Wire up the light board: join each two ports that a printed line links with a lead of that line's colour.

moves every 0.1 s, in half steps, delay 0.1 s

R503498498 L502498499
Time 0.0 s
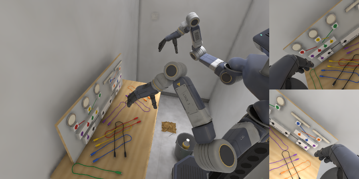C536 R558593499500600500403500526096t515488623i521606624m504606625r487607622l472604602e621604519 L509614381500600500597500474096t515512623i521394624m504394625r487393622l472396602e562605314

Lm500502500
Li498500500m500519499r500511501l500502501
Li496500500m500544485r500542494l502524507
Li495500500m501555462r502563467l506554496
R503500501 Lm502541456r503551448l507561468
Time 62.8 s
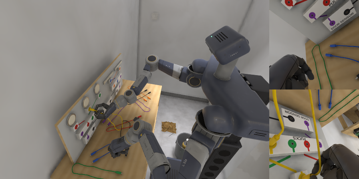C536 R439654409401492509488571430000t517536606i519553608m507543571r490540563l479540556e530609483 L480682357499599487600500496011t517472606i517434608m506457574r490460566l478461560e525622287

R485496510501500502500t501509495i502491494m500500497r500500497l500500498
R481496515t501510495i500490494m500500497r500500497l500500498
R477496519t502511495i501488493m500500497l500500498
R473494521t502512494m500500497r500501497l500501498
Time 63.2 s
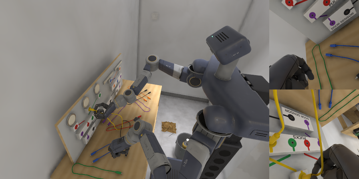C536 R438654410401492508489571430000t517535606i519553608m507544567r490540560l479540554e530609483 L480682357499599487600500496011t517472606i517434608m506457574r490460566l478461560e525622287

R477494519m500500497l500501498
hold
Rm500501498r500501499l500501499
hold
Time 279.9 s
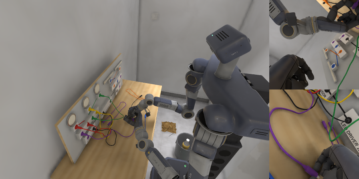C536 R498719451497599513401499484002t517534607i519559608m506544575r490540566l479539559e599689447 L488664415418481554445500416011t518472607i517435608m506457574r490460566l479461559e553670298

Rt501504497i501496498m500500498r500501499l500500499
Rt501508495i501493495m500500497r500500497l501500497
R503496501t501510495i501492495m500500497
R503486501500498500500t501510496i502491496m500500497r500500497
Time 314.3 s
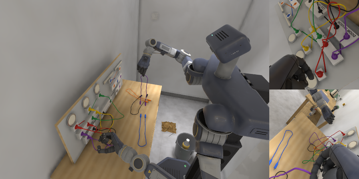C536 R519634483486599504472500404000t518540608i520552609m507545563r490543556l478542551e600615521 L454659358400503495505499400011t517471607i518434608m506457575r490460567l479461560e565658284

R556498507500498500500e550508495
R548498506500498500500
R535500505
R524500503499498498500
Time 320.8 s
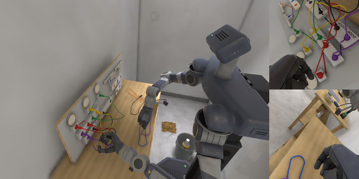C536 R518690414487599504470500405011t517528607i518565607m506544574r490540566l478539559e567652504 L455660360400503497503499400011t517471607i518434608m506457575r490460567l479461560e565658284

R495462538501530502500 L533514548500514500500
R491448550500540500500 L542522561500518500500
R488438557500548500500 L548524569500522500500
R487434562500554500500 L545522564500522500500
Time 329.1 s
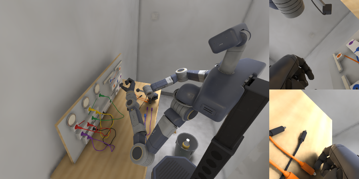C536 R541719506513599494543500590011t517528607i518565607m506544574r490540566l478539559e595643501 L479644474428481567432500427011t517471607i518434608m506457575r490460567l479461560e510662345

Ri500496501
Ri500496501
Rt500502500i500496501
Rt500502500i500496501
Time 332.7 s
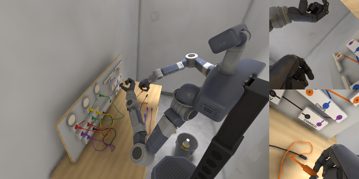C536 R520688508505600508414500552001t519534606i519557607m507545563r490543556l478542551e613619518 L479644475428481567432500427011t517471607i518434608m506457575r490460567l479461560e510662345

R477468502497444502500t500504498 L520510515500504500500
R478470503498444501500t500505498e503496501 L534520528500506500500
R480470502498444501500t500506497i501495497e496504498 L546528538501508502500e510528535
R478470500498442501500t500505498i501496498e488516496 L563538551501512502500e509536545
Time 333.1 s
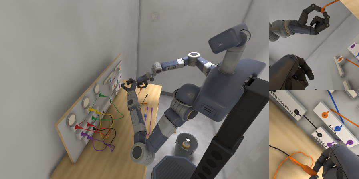C536 R515681508501600507401500512001t519534606i519557607m507545563r490543556l478542551e616617519 L483646478430481569430500429011t517471607i518434608m506457575r490460567l479461560e511664348

R478470500498442501500t500506498i501495498 L574546561500514500500e512540555
R478470500499444498500t500505498i501496498 L577546566498516501500e519536560
R481474501499448498500i501494497 L576546564498516501500e522534560
R483476500498456501500t500507497i501493496 L567540554500512500500e519526552
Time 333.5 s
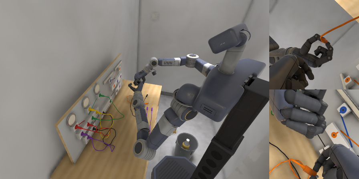C536 R509675509499600506404500471001t518535606i519557607m507545563r490543556l478542551e612620517 L497655491437480575423500436011t517471607i518434608m506457575r490460567l479461560e515672359

R487480499498464501500t500508496 L554532543500510500500e515518543
R493486497500474500500t500507497 L538522530500508500500e509510530
R496490498500484500500t501504498i501496498 L524514517
R499494498500492500500 L513506508500502500500
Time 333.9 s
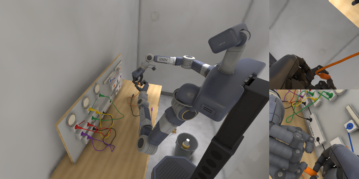C536 R506670509497600504417500445001t518535606i519557607m507545563r490543556l478542551e604621513 L510663502443481580418500442011t517471607i518434608m506457575r490460567l479461560e519677369

L506500501500502500500
Rt500504498
hold
hold
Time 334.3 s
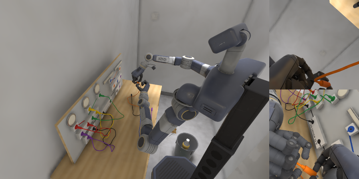C536 R506670509497600504418500443001t518534606i519557607m507545563r490543556l478542551e603621513 L511664503444481581418500443011t517471607i518434608m506457575r490460567l479461560e519677369

hold
L501498497
hold
hold
L502498499
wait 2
L498502504502500503500
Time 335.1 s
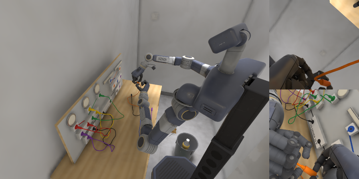C536 R506670509497600504418500443001t518534606i519557607m507545563r490543556l478542551e603621513 L510664503444481581418500443011t517471607i518434608m506457575r490460567l479461560e519677369

L494506509505498504500
L493510515508498504500
L493510515508498504500t500496500i500504500
L494508512505498504500t500495500i500505500
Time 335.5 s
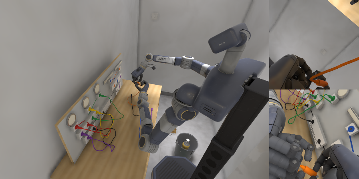C536 R506670509497600504418500443001t518534606i519557607m507545563r490543556l478542551e603621513 L509665505444476579418500442011t517471607i518434608m506457575r490460567l479461560e522679373

L496506508505500504500
L496504505i501505500
Lt500499500i501505500
Lt500499500i500505500
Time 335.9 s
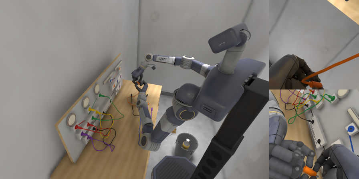C536 R506670509497600504418500443001t518534606i519557607m507545563r490543556l478542551e603621513 L508667507444473578418500442003t517467607i518440608m506457575r490460567l479461560e524680375

Lt500502500i500501500
L502498499t501496497i501505497m500500499r500500498l500500499
Lt501491495i502509494m500500497r500500497l500500497
Lt501487494i502512493
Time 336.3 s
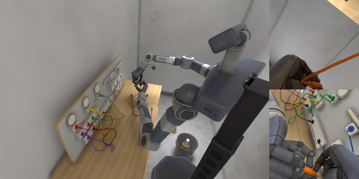C536 R506670509497600504418500443001t518534606i519557607m507545563r490543556l478542551e603621513 L508666507444473578418500442002t518466606i519443608m506457574r490460566l479461559e523680375

Lt501489495m500500497r500500497l501500497
Lm500500497r500500497l501499497
Lm500500497r500500497
Rt500503499i500497498 Lt501489494i502512493m500500497r500500497l500500498
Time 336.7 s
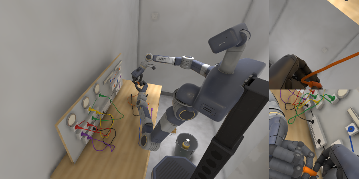C536 R506670509497600504418500443001t518534606i519557607m507545563r490543556l478542551e603621513 L508666508444473579418500442000t517465606i518443608m506457570r490460562l479460555e523680375

Rt500501500i500499500 Lm500500497r500500497l500500498
R501498502t500499500i500501500
Rt500498500i500502500 Li495510494m500500497r500499497l500499498
R503498501t500496501i500503500 Lt502493497i493506497m500500497l500499498
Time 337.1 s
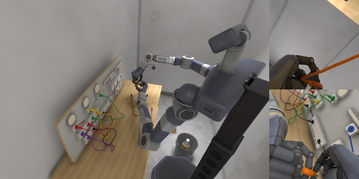C536 R505670509497600504418500443003t518534606i519558608m507545563r490543556l478542551e603621513 L508667508444473579418500442000t516464605i527445608m506456567r490460559l479460553e523680375

R502492499t500495500i500504500 Lt502496499i494505498m500500497
R500482500t500492501i499509500m500499505r500498504l500499504 Lt501499501i499502500m500499498r499499499l500499499
R498472504t500495500m500500506r500499503l500499503
R496468505t500501500i499502500m500500506r500498507l501498506 Lt501498500i501503499m500499499r500498499
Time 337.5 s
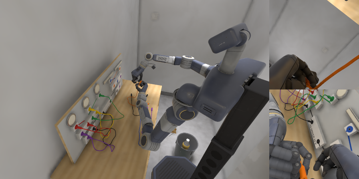C536 R505668510497600504418500443011t518528607i518563608m507545564r490542556l478541551e603621513 L508666508444473578418500442000t517460604i519449606m506456563r490459557l478459551e523680375

R496472505t500503499m500500506r500499504l500500503 Lt501497500i501504499
R499480506500502500500l500500503
R507484507502508499500m500499504r500500502l500500502 Lt501497499i500504498
R516484513503516501500r500500502 Lt501496499
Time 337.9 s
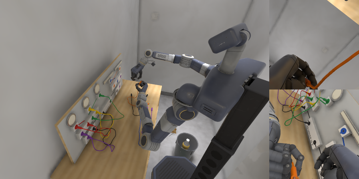C536 R504663511497600504418500443011t517528606i517565608m507544572r490540562l478540556e601618512 L508666507444473578418500442000t517460605i520450607m506455563r490457556l478458551e523680375

R528484519501524502500r500500502 Li501505497
R539490524501534502500r500500502l501500501e559486525
R550500526501544502500r500500502 Lt501496498
R560508527502550499500
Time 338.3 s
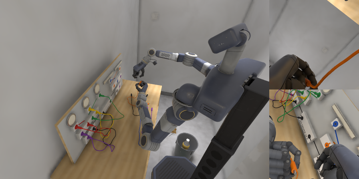C536 R511660516498600506407500463011t517529606i517565608m507543574r490540565l479540558e614615518 L508667508444473579418500442000t518459605i521450607m506455562r490457556l478458551e523681375

R564512526500554500500l500499501 Lt501494497i500506496
R563516524501554502500 Lt501493496i500507495
R539510514501534502500e538478505 L502498499500498500500t501491496i500508495
R512502504 Lt502490495i501509494
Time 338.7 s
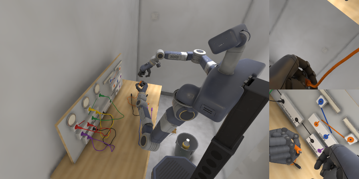C536 R524663522499600507400499500011t517529606i517565608m507543574r490540566l479539560e629610521 L508666508444473578418500442000t517459605i521450607m506455562r490457556l478458551e523680375

L499500498
Lt502491495
Lt501494497i501506496
R503498498 Lt501496498i501505497
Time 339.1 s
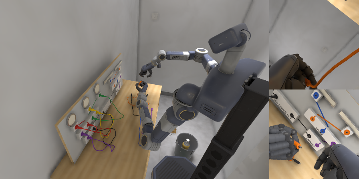C536 R524663523500600507400499502011t517529606i517565608m507543574r490540566l479539560e628610521 L507667508444473578419500441000t517459605i519450608m506455562r490457556l478458551e524680375

hold
hold
R507496503 L510494498496502498500
R514494510 L525490497494502495500
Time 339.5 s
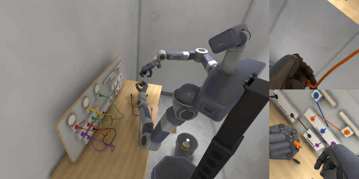C536 R524663523500600507400499502011t517529606i517565608m507543574r490540566l479539560e629610521 L508666508444473578419500442000t517459605i519449608m506455562r490457556l478458551e523680375

R523490516 L545482495489504491500
R528488519 L564476494481506487500
R530486523 L583468493474508484500
R529488524 L599462492469510480500
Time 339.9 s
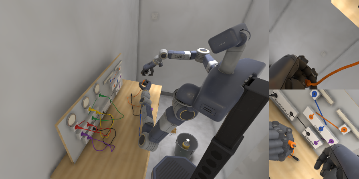C536 R529661527500600507400499502011t517529606i517565608m507543574r490540566l479539560e634610522 L519663507445487582417500445000t517459605i519449608m506455562r490457556l478458551e516676374

R523490518 L608460491465510478500t502494497i502507496
R516492513 L612460490464510479500t502493496i502508495
R509496506e504494499 L612462493462510480500t502492496e460444596
R504498499 L606466495462510480500e475442608
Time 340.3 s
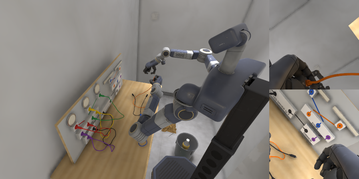C536 R533660531500600507400499502011t517529606i517565608m507543574r490540566l479539560e637610522 L539656506451513586413500450000t517459605i519450608m506455562r490457556l478458551e506667384

L588480500463512482500
L566498508463512482500
L536524516463510482500
L512548524461510483500
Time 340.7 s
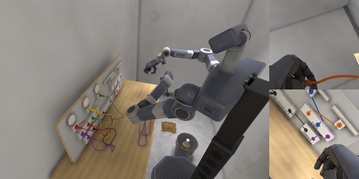C536 R534660531500600507400499502011t517529606i517565608m507543574r490540566l479539560e637609522 L561654507464547580409500459000t517459605i519450608m506455562r490457556l478458551e501651408

L485572530461512483500i502509494
L467588537461512483500t502490495i502510493
L455596541461510486500t502489494i502510493e506486523
L457596540461510486500
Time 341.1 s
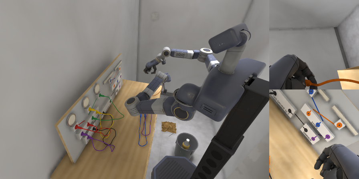C536 R534660531500600507400499502011t517529606i517565608m507543574r490540566l479539560e637609522 L558669513475569567406499466000t517459606i519450608m506455562r490457556l478458551e500645412

L464592535465510488500
L470586531470508489500t502489493i502512492
L477578523477506492500
L483570514485504496500
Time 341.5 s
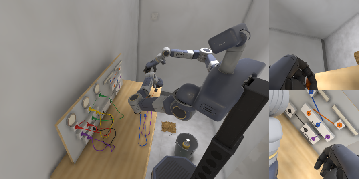C536 R534660531500600507400499502011t517529606i517565608m507543574r490540566l479539560e638609522 L550690521486587548404500472000t517459606i520450608m506455562r490457556l478458551e506646420

L489562505492502498500
L494554499e520514511
L498548497e515512507
L499544498500500500500
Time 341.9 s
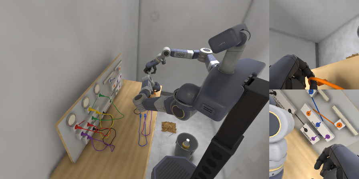C536 R534660531500600507400499502011t517529606i517565608m507543574r490540566l479539560e638609522 L547706524489591541403500474000t517459606i520450608m506455562r490457556l478458551e513650424

L501538497
L501530497
L501520497
L501512497
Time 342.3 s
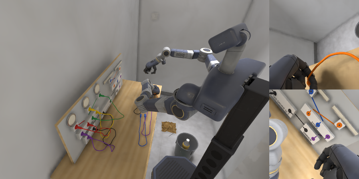C536 R534660531500600507400499502011t517529606i517565608m507543574r490540566l479539560e638609522 L547714524489591541403500474000t517459606i520450608m506455562r490457556l478458551e516653424

hold
L499500496
hold
hold
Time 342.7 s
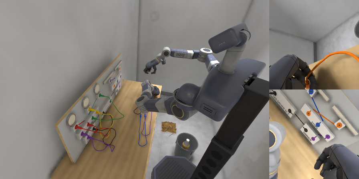C536 R534660531500600507400499502011t517529606i517565608m507543574r490540566l479539560e638609522 L547715524489591541403500474000t517459606i520450608m506455562r490457556l478458551e516654424

hold
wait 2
R498500494
hold
R499498496
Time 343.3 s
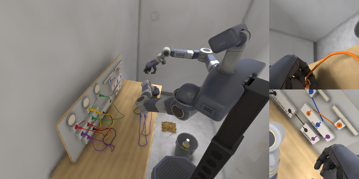C536 R534660531500600507400499502011t517529606i517565608m507543574r490540566l479539560e637609522 L547715524489591541403500474000t517459606i520450608m506455562r490457556l478458551e516654424

hold
hold
L499496496t502489494i502511492
L499494496t502498505i500502504m500500503r500501502l500501501
L498494497t499522517i496476517m500501506r500501503l500501503
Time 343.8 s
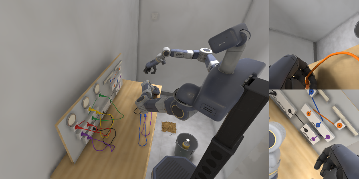C536 R533660531500600507400499502011t517529606i517565608m507543574r490540566l479539560e637609522 L547715523489591541403500474000t517459606i520450608m506455562r490457556l478458551e515653424

L497496499t498540518i495459517m500501510r500502508l501503506
L494494499t499541512i496457510m500501508r500501505l501502507
L494496499t499528503i499468501m500500506
L490496502t501516499i500485498r500500502
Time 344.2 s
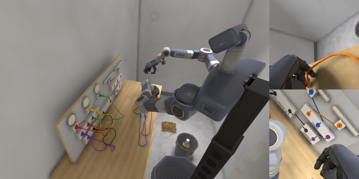C536 R533660531500600507400499502011t517529606i517565608m507543574r490540566l479539560e637609522 L546714524489591541403500474051t515498625i515408627m506457573r490459563l479461558e515653424

L488494501t499505499i500497499l500500501
L488492501t499500499r500500502
L487490502t499494501i500508502m500500499
L488490501t500484502i501517502m500500497r500500499l500499498
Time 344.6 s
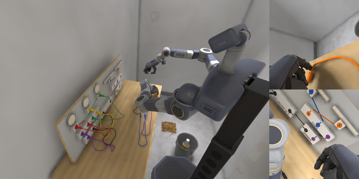C536 R533660531500600507400499502011t517529606i517565608m507543574r490540566l479539560e637609522 L544713525489591541403500474062t515505624i515401625m506456574r490459565l479461559e515652425

L488490501t500501500i500499500m499500500r500501501l500500501
L490488500i500494499m500500501l500500501
L493486500
L494482499
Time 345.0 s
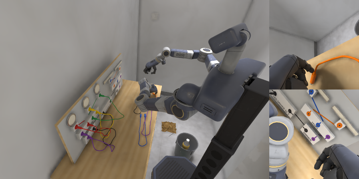C536 R533660531500600507400499502011t517529606i517565608m507543574r490540566l479539560e637609522 L541711526489591541403500474059t515503625i515403626m506456574r491460566l478461560e515651425

L494478499
L496468498
L499456498
L501446497e482474503
